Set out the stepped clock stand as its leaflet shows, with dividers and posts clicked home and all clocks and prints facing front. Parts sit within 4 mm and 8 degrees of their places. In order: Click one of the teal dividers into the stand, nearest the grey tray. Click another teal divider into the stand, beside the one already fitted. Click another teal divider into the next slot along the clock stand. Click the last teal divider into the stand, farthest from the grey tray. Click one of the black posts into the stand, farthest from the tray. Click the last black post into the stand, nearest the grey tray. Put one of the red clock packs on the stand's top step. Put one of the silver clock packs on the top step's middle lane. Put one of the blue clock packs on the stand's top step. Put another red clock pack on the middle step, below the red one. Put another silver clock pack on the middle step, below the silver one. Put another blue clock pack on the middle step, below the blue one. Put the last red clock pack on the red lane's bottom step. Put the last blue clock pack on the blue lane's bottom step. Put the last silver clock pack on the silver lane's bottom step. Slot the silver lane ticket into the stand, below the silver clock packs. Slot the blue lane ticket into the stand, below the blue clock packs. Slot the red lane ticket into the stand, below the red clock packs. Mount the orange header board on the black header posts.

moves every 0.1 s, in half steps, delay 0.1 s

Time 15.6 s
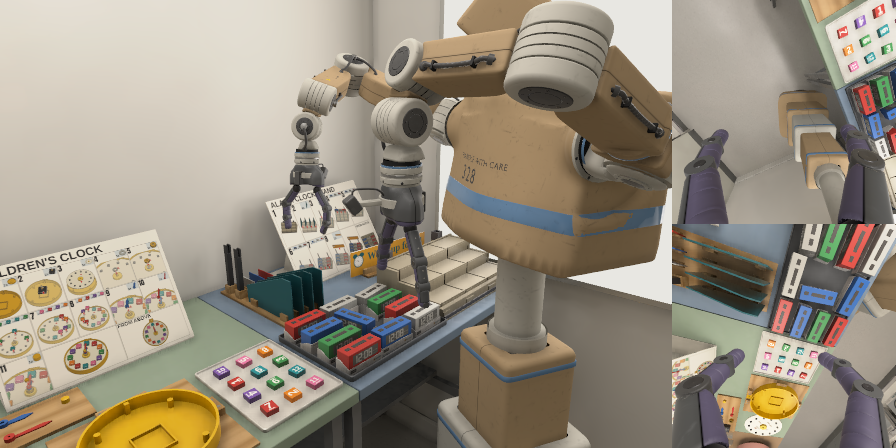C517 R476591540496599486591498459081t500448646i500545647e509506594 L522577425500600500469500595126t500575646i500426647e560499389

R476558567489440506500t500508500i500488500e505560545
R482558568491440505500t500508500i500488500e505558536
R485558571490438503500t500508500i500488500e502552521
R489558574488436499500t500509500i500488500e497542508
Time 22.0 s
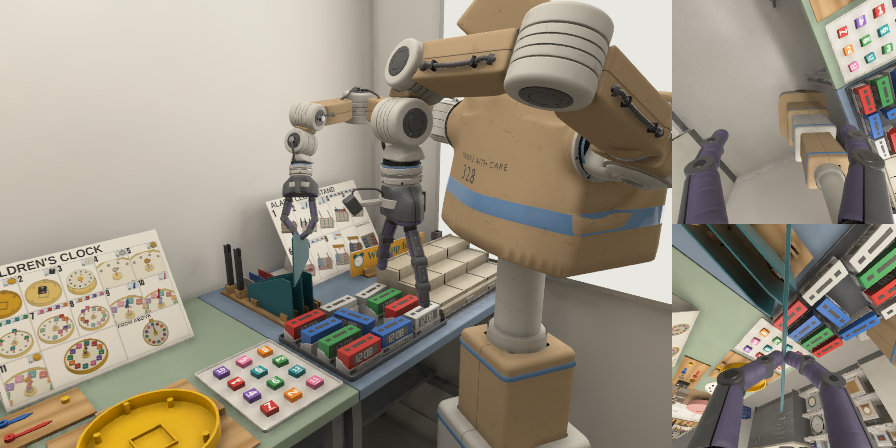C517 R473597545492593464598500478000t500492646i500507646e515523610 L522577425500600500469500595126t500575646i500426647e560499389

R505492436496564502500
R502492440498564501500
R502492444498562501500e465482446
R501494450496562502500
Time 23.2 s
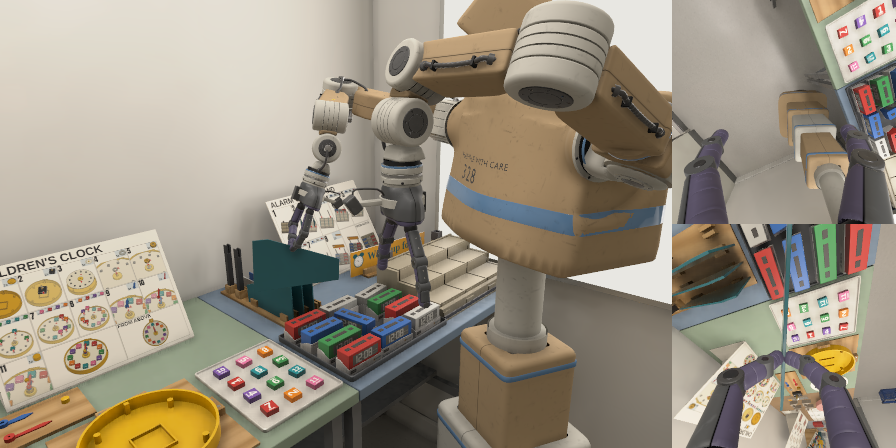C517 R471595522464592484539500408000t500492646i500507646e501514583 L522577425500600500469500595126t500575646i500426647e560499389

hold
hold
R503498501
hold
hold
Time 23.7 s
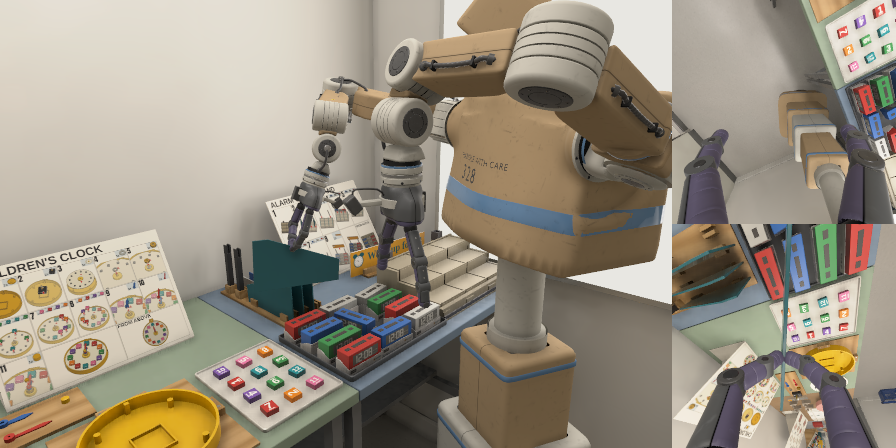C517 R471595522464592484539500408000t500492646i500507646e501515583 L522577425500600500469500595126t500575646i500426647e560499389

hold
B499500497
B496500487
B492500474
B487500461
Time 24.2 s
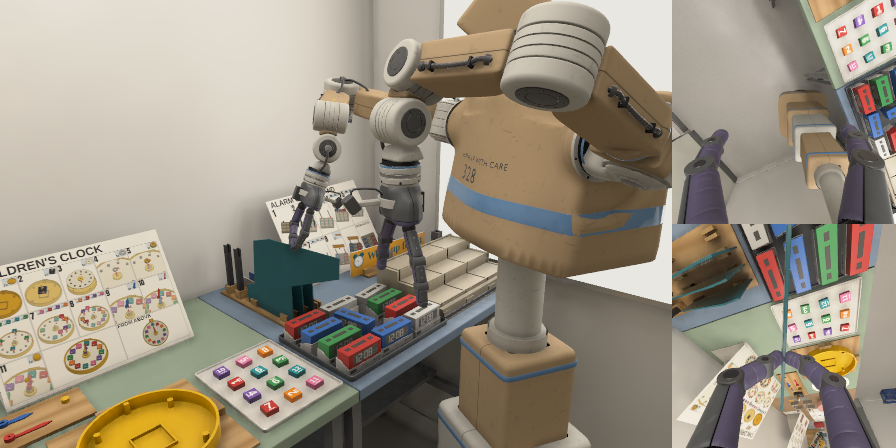C517 R472595524464592485538500407000t500492646i500507646e504515585 L522577427501600500470500596126t500575646i500426647e559499390

B483500449
B480501438
B478501431
B477501427
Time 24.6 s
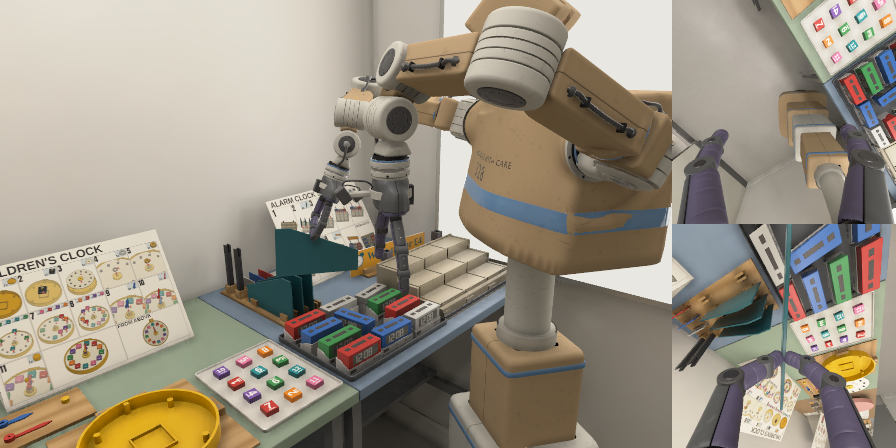C517 R484595544462592490524500403000t500492646i500507646e524514600 L519577440500600500485500599126t500575646i500426647e550499398

B476501425
B477501430
B478501433
B481501439
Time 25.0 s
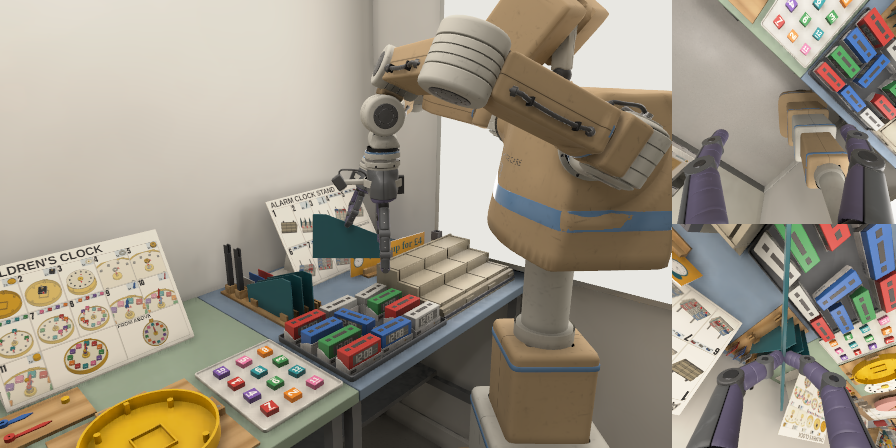C517 R510595572460592500500500400000t500492646i500507646e566515617 L519577463500600499509501600126t500575646i500426647e538499416

B484500449
B488500462
B492500476
B497500490
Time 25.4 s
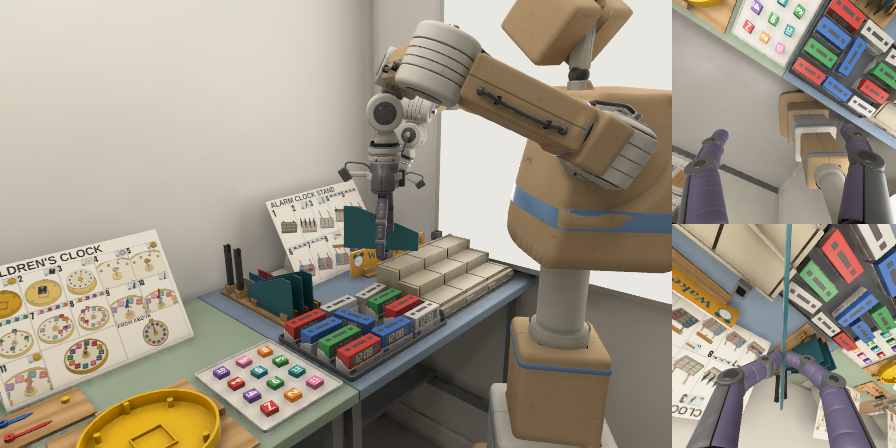C517 R526595585461592505487500401000t500492646i500507646e583515621 L521577475500600499522501598126t500575646i500426647e534499424

hold
hold
hold
hold
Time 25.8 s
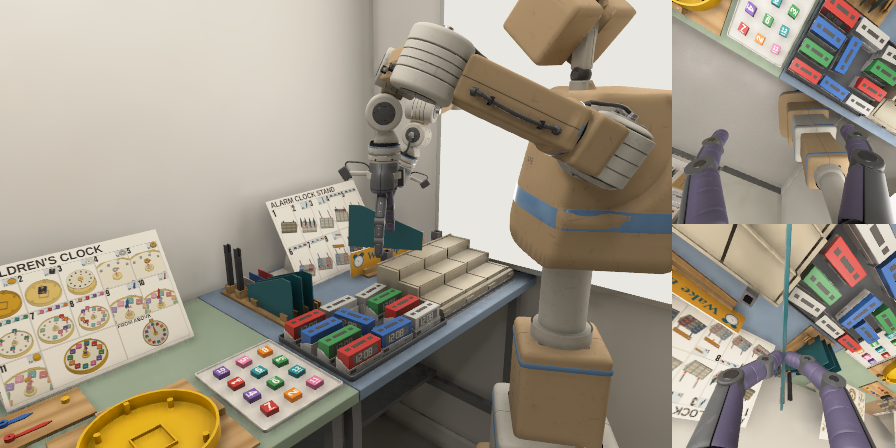C517 R528595586461592506485500401000t500492646i500507646e586515622 L520577476500600500524500597126t500575646i500426647e534499426

R514494488500514500500e485486482
R524494475500532500500e469468461
R539494461502548501500e455448431
R552492452501558503500e451434406
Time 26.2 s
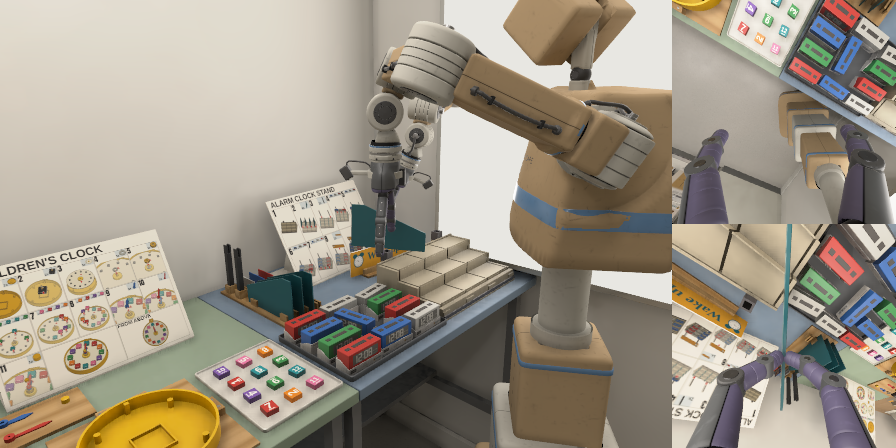C517 R532595583462592512469499405000t500492646i500507646e581508614 L521577477500600499524500597126t500575646i500426647e534499425

R564494450502564501500e453428382
R569502455502560501500e461440377
R552526470502540501500e466484408
R530550485500520500500
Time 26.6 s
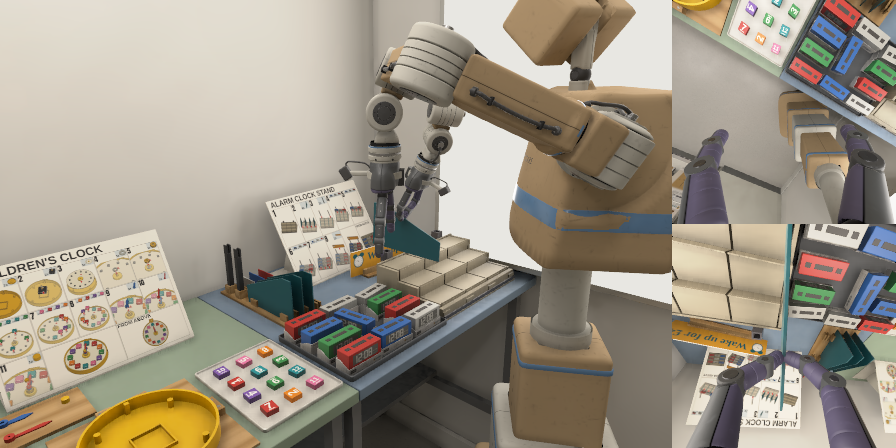C517 R543595574468591527435499424000t500492646i500507646e574497594 L521577476500600500523500597126t500575646i500426647e534499425

R514554496
R504540500
R504520500
hold
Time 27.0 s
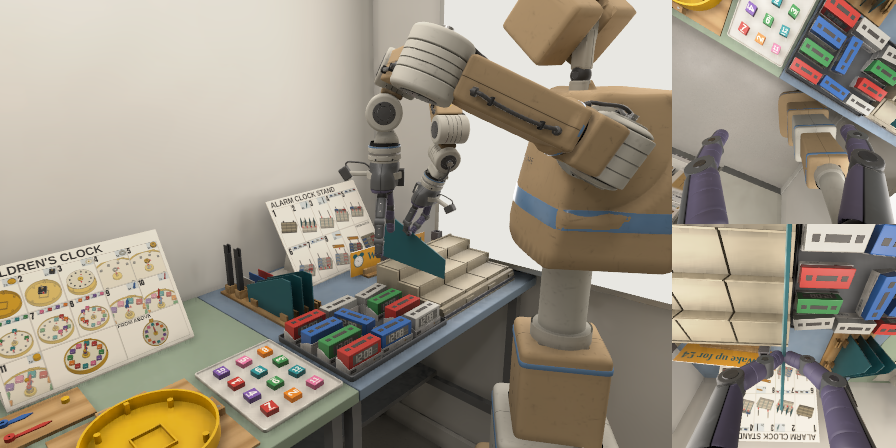C517 R547605572471591530428500430000t500492646i500507646e568503588 L521577476500600500524500597126t500575646i500426647e534499426

hold
hold
hold
hold
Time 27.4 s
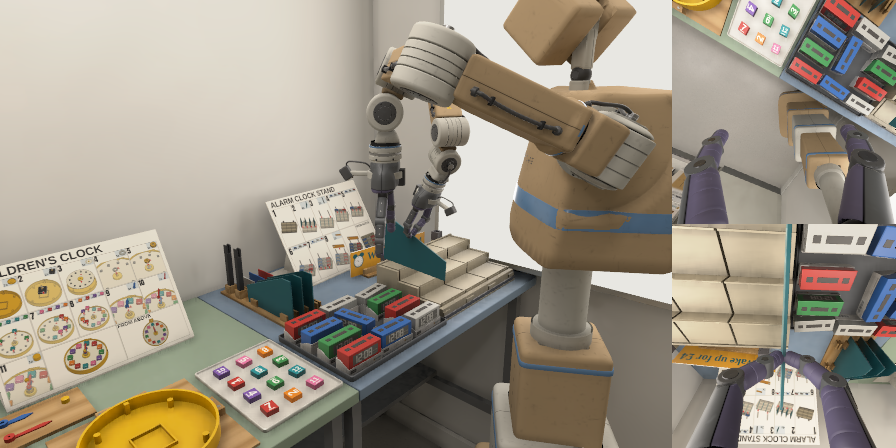C517 R547606572470591529429499430000t500492646i500507646e568504588 L521577476500600500524500597126t500575646i500426647e534499425

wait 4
R504498500
hold
hold
hold
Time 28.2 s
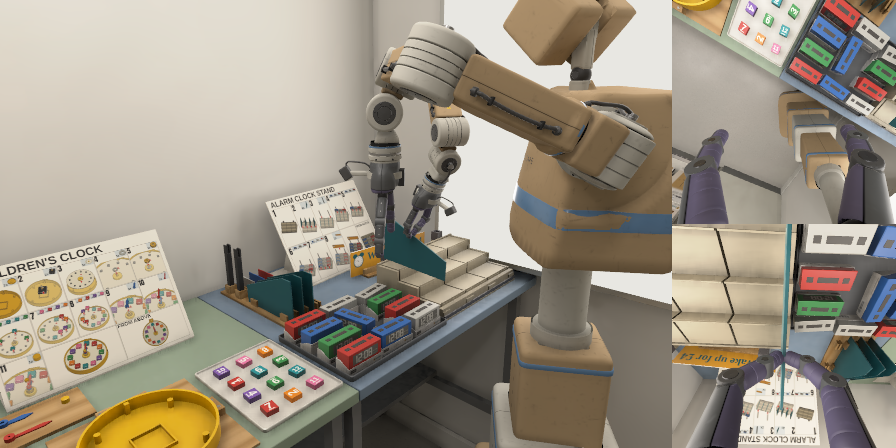C517 R547606572470591529429499430000t500492646i500507646e568504588 L521577476500600500524500597126t500575646i500426647e534499425

R502498501
R502504501501500503500
R500508500
R500508500502498504500
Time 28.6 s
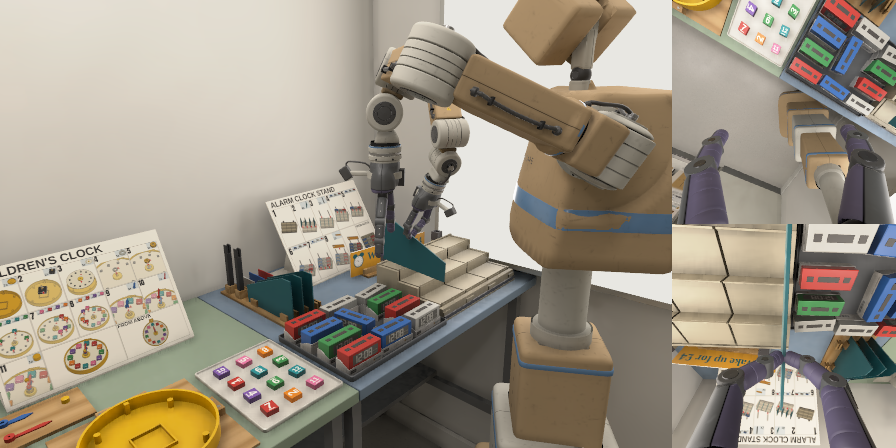C517 R547607573470591530429499430000t500492646i500507646e567505587 L521577476500600500524500597126t500575646i500426647e534499425

R500508500501498505500
R502508501
R502508501
R502508501
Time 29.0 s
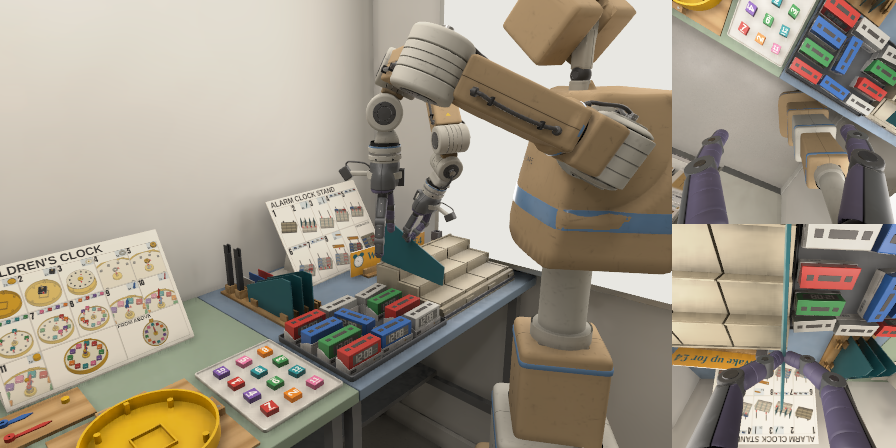C517 R546609573467590530429498429000t500492645i500507646e566507586 L521577476500600500524500597126t500575646i500426647e534499425

R504496500
hold
hold
hold
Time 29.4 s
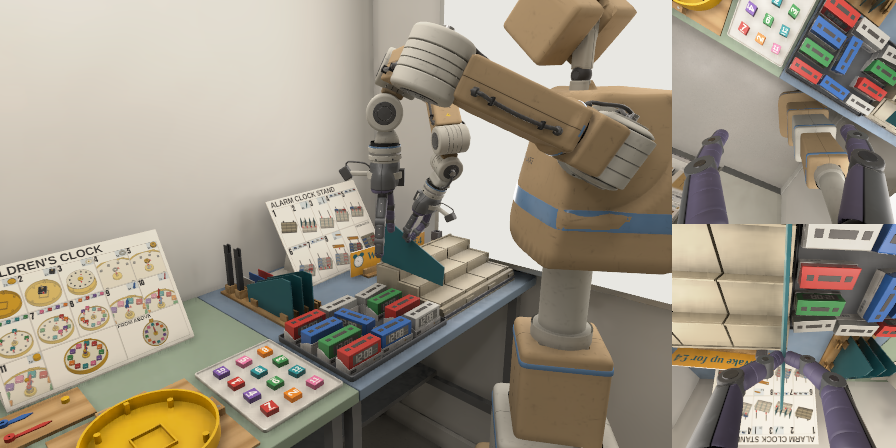C517 R546609573467590530429498429000t500492645i500507646e566507587 L521577476500600500523500597126t500575646i500426647e534499425

hold
hold
hold
hold
R502496497498500499500
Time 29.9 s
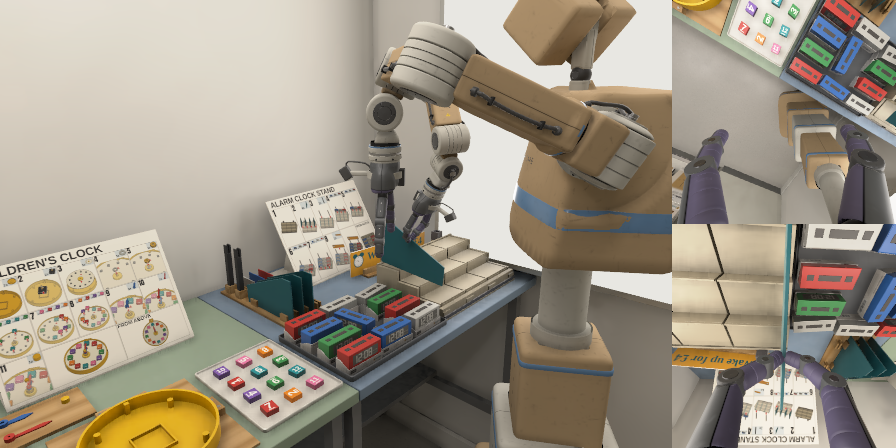C517 R546609573467590530429498429000t500492645i500507646e566507587 L521577476500600500524500597126t500575646i500426647e534499425

R502498497497500498500
R502504497
R504508498497500501500
R504508498
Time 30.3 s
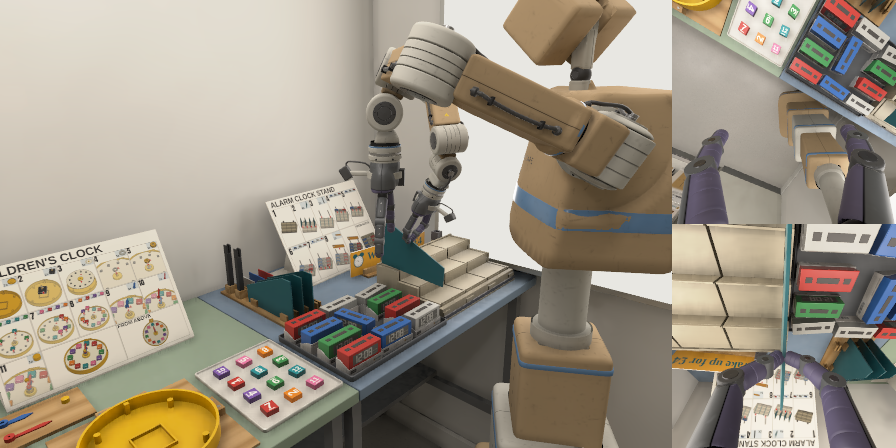C517 R546610572468590528429497429000t500492645i500507646e566508588 L521577476500600500524500597126t500575646i500426647e534499425

R503508499
R503508499
R503508499
R504508500
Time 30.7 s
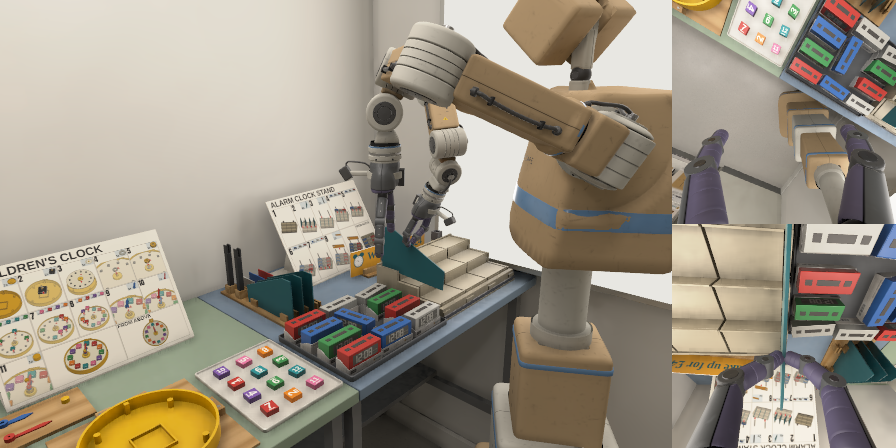C517 R546613572468591528429497429000t500492645i500507646e565511588 L521577476500600500524500597126t500575646i500426647e534499425

hold
R503498499
hold
hold
hold
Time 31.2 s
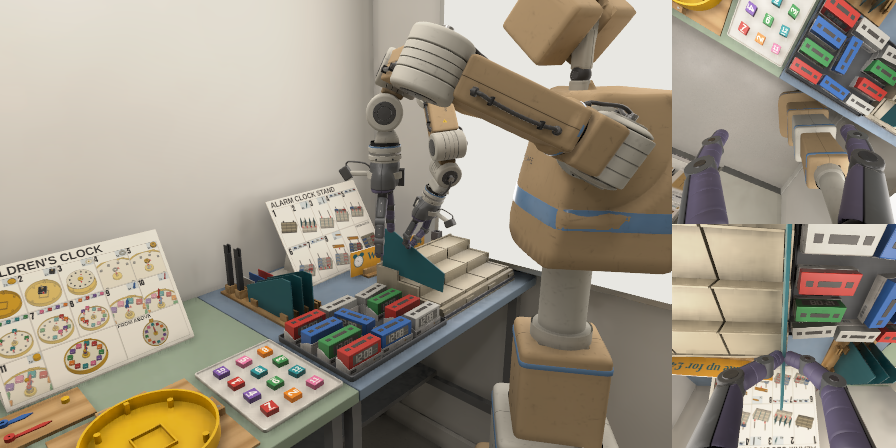C517 R546614572468591528429497429000t500492645i500507646e565511588 L521577476500600500524500597126t500575646i500426647e534499425

hold
hold
R501498498
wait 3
R500510504t500518491i500472483
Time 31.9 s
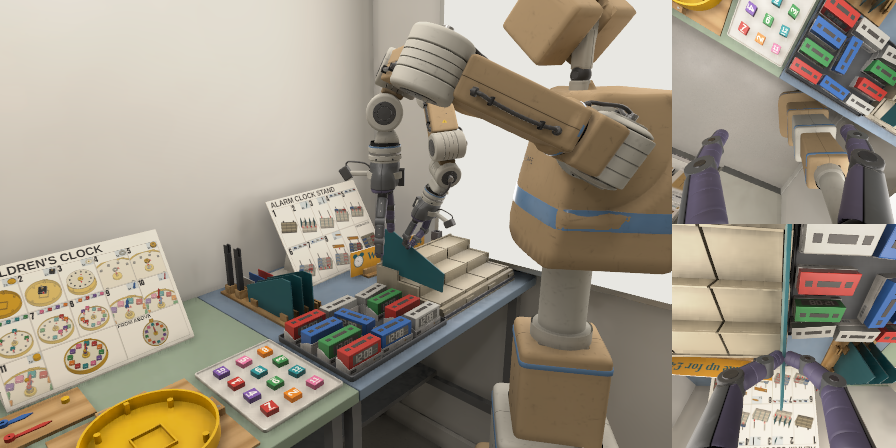C517 R546614572468591528429497429000t500492645i500507646e565511588 L521577476500600500524500597126t500575646i500426647e534499425

R496526507t500526484i500461471
R497536505t500528482i500460469
R500540504
R501542503
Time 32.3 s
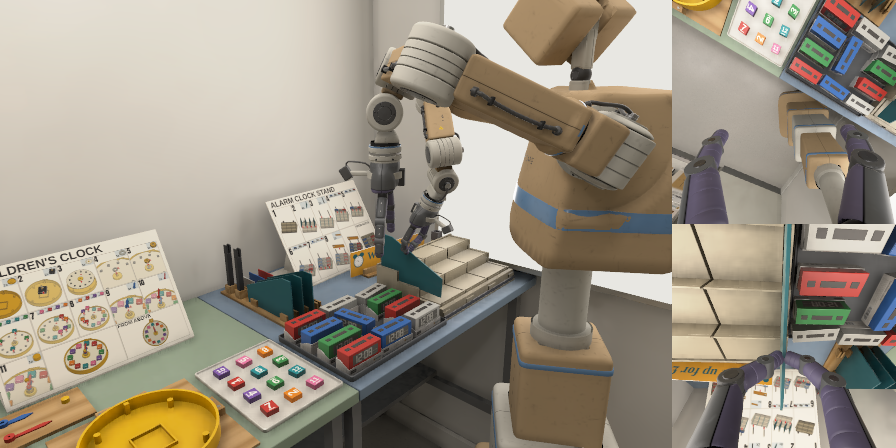C517 R545619573468591528429497429000t500493645i500507646e564516588 L521577476500600500524500597126t500575646i500426647e534499425

R503540499
R502534501496500495500e504540525
R498526503491500492500e511532544
R497524505491500492500e514528543
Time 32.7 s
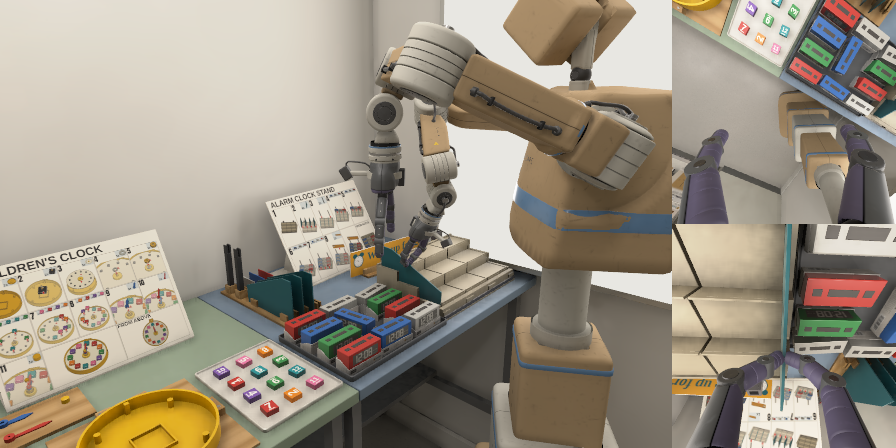C517 R545629574470592526429497430000t500493645i500507646e564526593 L521577476500600500524500597126t500575646i500426647e534499425

R498522503e509530528
R501516503497500498500e508526518 Le498502503
R503512499e504518514
R505510496e503518506
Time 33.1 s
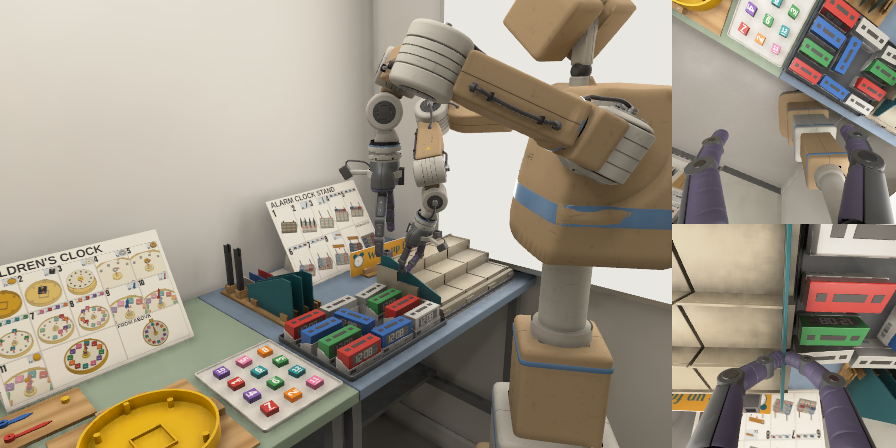C517 R544634575473594523429497430000t500493645i500507646e566531597 L521577476500600500524500597126t500575646i500426647e534499425

R504514498
R503518499
R503522499
hold
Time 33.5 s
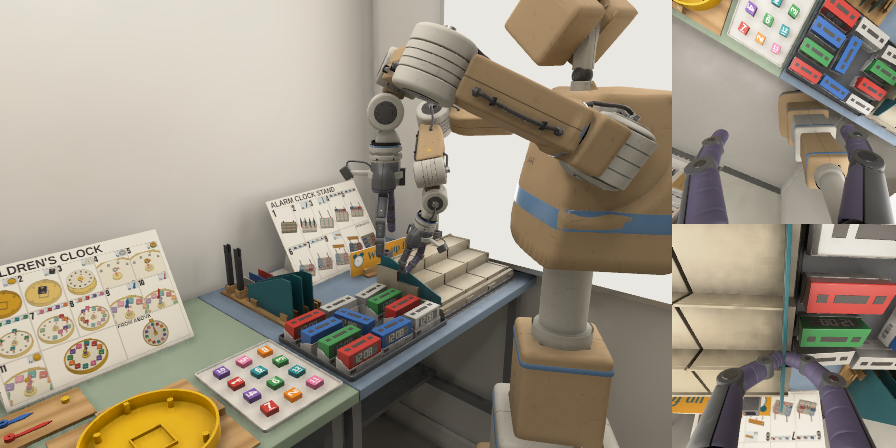C517 R544634574473593523429496430000t500493644i500506645e566532598 L521577476500600500524500597126t500575646i500426647e534499426

hold
R504512498
R504504498
R503498499
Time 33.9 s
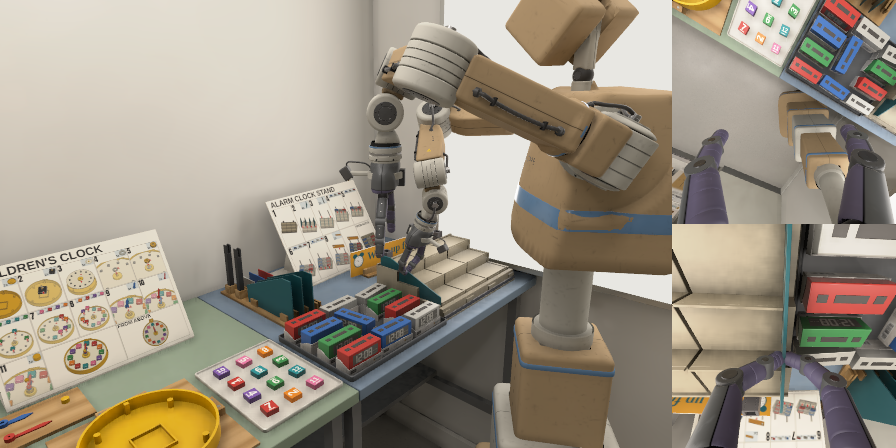C517 R544634574473594523429497430000t500493644i500506645e566532598 L521577476500600500524500597126t500575646i500426647e534500426

R504492498
hold
hold
R503492499
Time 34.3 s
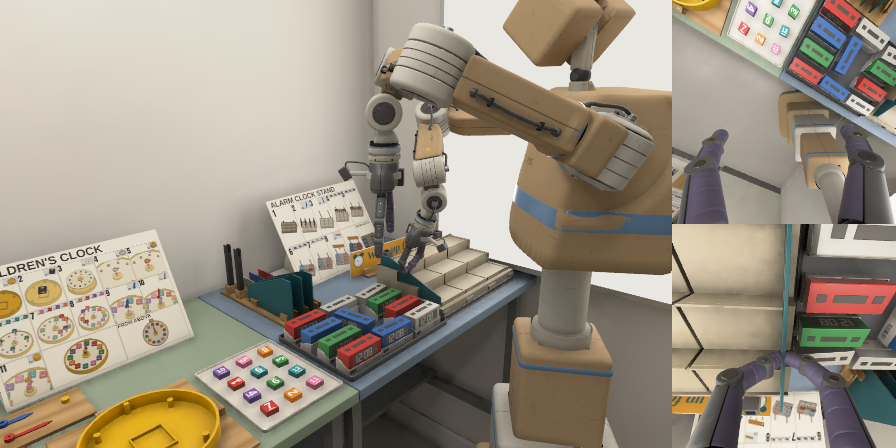C517 R544634574473594522429497430000t500493645i500506645e566532598 L521577476500600500523500597126t500575646i500426647e534499425

R503490499
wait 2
R503494499t500515492i500477487
Rt500500499i500499500
Rt500498500i500502500
R503496499t500496500i500504500
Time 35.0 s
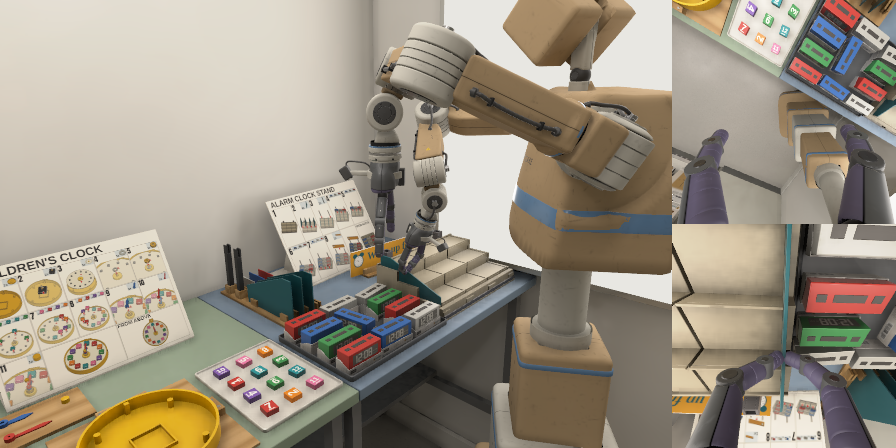C517 R544633574473594522429497430000t500492645i500507646e566532598 L521577476500600500524500597126t500575646i500426647e534499425

Rt500496500i500504499
hold
Ri500503500
R504484498t500498501i500503501
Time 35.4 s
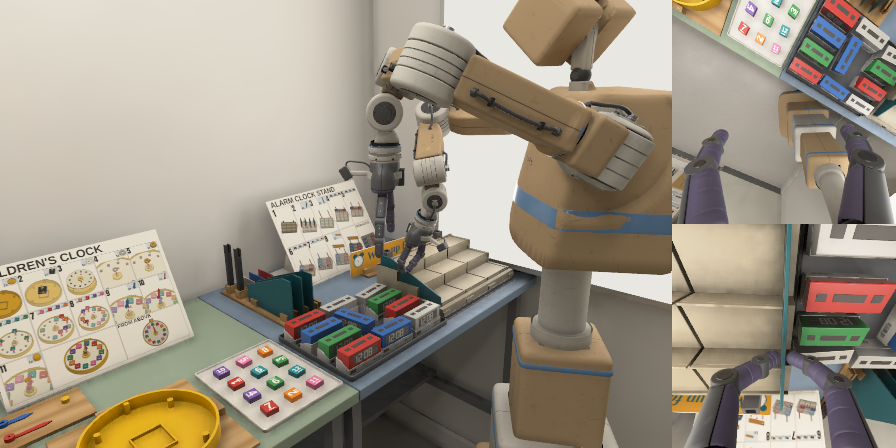C517 R544633574473594522429497430007t500487645i500511645e566531598 L521577476500600500524500597126t500575646i500426647e534499425

R503466499
R497454505500496500500i500502501
R487448513500492500500t500499500
R479460525501476498500e523464537
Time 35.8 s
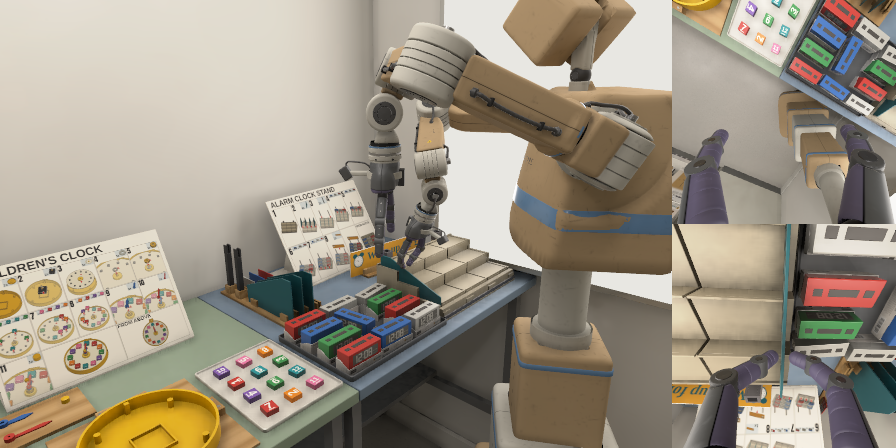C517 R544627575473594522430496429012t500485646i500514646e567527599 L521577476500600500524500597126t500575646i500426647e534499425

R470478536501454498500i500501500
R463490543500440500500e554504581
R463492548500436500500e562516583
R473492549502436501500e564508573
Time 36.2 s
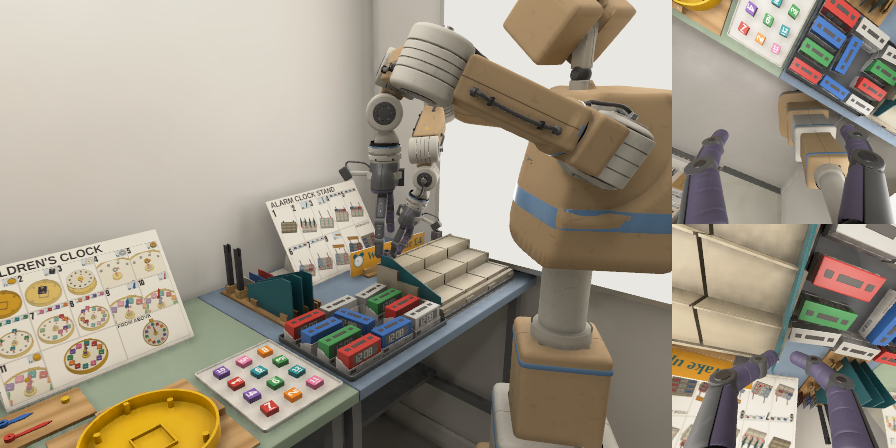C517 R537622581469594514453497412013t500485646i500515647e575523611 L521577476500600500524500597126t500575646i500426647e534499425

R486492547502438501500e565510564
R502494540500438500500e564516556
R513494538500438500500e566514550
R516492532501444503500
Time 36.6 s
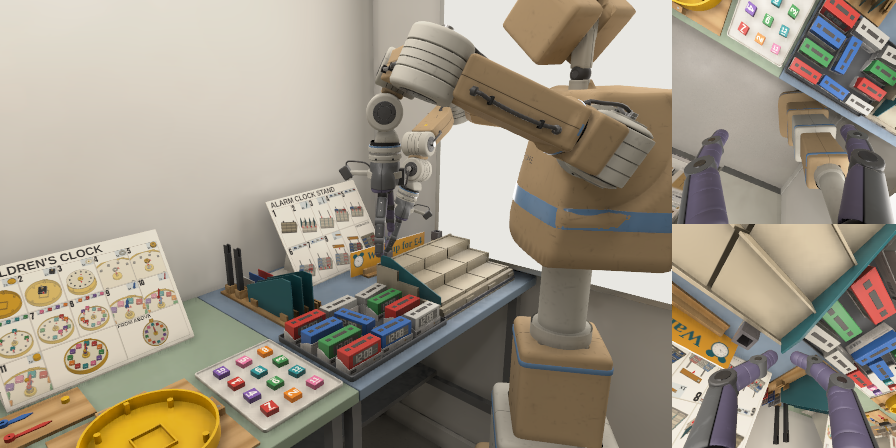C517 R533621591466594498499498400014t500485646i500515647e589525626 L521577476500600500524500597126t500575646i500426647e534499425

R519492527501452503500e543508525
R518494520500462500500e533510519
R513496513500472500500
R508496507500484500500
